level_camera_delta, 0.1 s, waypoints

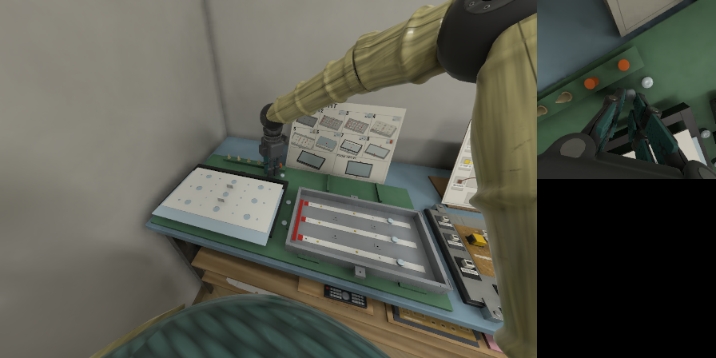R 12 477 581, -1 100 -1, 48 0 -88, 17. Base. Head 30 42. Camera 522, 0 67 74, 100 0 0

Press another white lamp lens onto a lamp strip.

R502482495500501499491
